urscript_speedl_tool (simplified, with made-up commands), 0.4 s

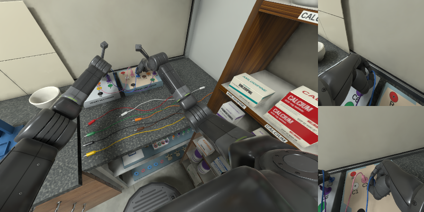R -132 419 628, -68 73 7, 9 0 100, 0, tips 18 40 106, 20 49 107, 7 44 64, -10 41 57, -21 40 52. L -308 415 626, 18 73 66, 97 0 -26, 0, tips 18 -38 106, 20 -52 108, 6 -43 67, -10 -40 59, -21 -40 53. Base. Camera 495, 1 76 65, 100 -1 0

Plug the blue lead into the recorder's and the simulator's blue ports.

right: speedl(in_tool([-0.016, 0.001, 0.017, 0.00, 0.00, 0.00]), a=5)
right: rq_move(255)
right: set_thumb([0.001, 0.008, -0.008])
right: set_index([0.001, -0.006, -0.009])
right: set_middle([0.000, 0.000, 0.000])
right: set_ring([0.000, 0.003, -0.002])
right: set_little([-0.001, 0.003, -0.002])
left: speedl(in_tool([-0.021, -0.002, 0.019, 0.00, 0.00, 0.00]), a=5)
left: rq_move(255)
left: set_thumb([0.004, -0.016, -0.014])
left: set_index([0.006, 0.013, -0.014])
left: set_middle([0.000, -0.003, -0.006])
left: set_ring([0.000, -0.002, -0.002])
left: set_little([-0.001, -0.002, -0.003])
set_base([0.000, 0.000, 0.000])
